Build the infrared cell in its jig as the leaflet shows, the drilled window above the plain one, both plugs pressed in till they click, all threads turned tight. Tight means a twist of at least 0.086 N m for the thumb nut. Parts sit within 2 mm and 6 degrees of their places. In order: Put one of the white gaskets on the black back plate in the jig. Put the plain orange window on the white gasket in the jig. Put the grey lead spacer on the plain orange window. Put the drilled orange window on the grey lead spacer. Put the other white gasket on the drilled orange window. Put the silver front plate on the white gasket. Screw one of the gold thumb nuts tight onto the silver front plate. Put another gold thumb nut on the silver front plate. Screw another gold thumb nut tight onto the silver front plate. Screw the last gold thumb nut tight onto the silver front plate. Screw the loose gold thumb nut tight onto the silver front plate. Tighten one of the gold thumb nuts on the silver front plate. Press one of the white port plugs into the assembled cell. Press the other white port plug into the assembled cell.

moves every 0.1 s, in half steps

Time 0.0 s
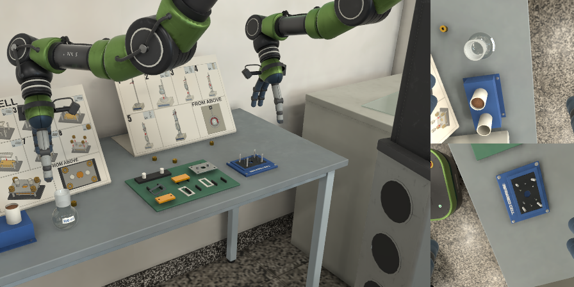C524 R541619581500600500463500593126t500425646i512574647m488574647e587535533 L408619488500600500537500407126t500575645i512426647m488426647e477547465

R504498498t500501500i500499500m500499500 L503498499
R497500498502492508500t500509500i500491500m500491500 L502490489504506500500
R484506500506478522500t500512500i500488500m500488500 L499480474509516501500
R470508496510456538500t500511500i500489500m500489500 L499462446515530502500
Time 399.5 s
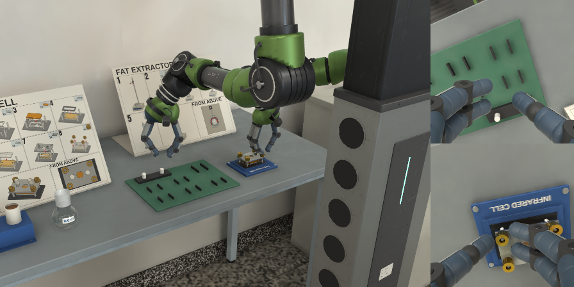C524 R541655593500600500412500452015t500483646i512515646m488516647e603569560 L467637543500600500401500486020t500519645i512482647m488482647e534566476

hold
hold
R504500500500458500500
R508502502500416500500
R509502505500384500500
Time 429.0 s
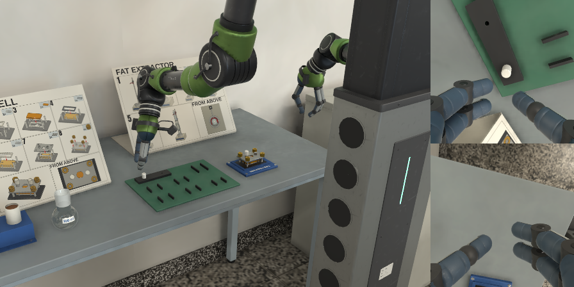C524 R581637631500600500581500441020t500481646i512518647m488518647e617567538 L449654561480598508511511401020t500519645i512482646m488482647e508567511

L503516499m500501500
L504532500501500503500t500496499i500502499m500503499
L505538499t500499500i500499500m500501500
L504534498t500497499i500502499m500502499
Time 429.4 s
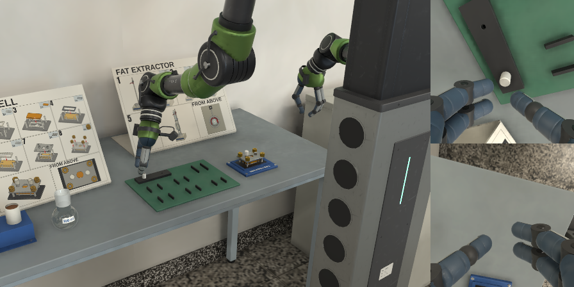C524 R581637631500600500581500441020t500481646i512518647m488518647e617567538 L450659562478597508511511401017t500517645i512483646m488484646e508567512

L501530498t500501501i500501501m500500501
L501524498
L500516500
Lt500496500i500504500m500504500
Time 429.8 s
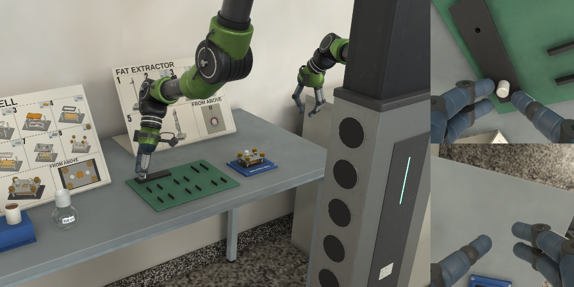C524 R581637631500600500581500441020t500481646i512518647m488518647e617567538 L450663562478597508511511401017t500518646i512484647m488484647e506566514

Lt500494500i500506500m500506500
Lt500494500m500506500
Lt500494500i500505500m500506500
Lt500497500m500506500
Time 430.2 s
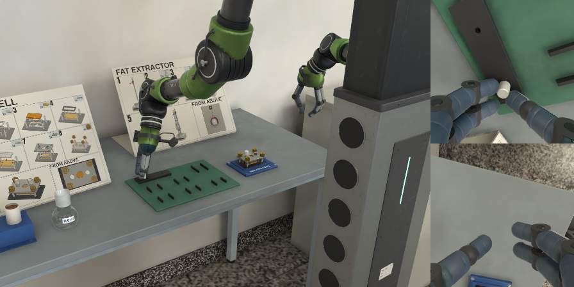C524 R581637631500600500581500441020t500481646i512518647m488518647e617567538 L449663562478597509511511401006t500512646i512488647m488490647e506566514

Lt500500499i500501499m500506499
Lt500495498i500505498m500503498
Lt500491496i500508497m500504497
Lt500488495i500510496m500505497
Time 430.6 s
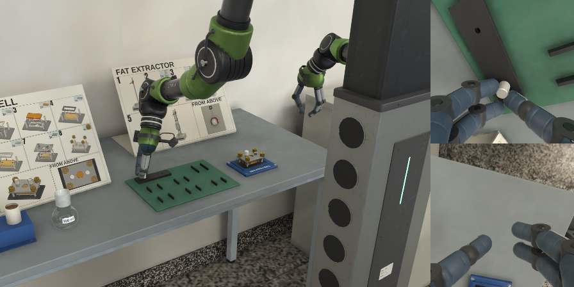C524 R581637631500600500581500441020t500481646i512518647m488518647e617567538 L449663562478597509511511401001t500510645i512488647m488495645e506566514

hold
Li500512495
Lt500492497
L501498498
